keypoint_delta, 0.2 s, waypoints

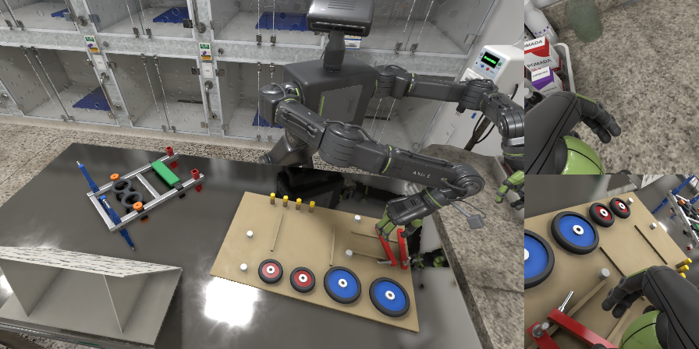R 379 635 428, 3 100 1, -100 3 -5, 37, tips 15 21 124, 24 73 126, 7 73 125, -9 40 66, -21 39 60. L 703 568 494, -27 91 -30, -96 -24 15, 38, tips 15 -20 125, 23 -73 125, 7 -73 126, -10 -40 66, -21 -39 59. Base. Camera 725, 1 69 73, 100 -1 0

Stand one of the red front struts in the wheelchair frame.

R499515498489500499510500500t500505500i500494500m500495500r500500500l501499499 L500500500496499501504501499t500500500r500500500l500500499
